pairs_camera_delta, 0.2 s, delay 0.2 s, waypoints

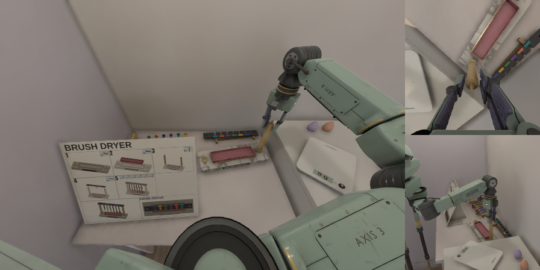R 284 -42 563, 0 71 70, -70 -51 51, 31. Base. Camera 563, 0 -71 -71

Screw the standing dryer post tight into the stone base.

position x=+0 y=+0 z=-1 rotation rx=+0.1 ry=-24.6 rz=-24.6 grip=-12 | base forward=+0 left=+1 turn_left=+0.0
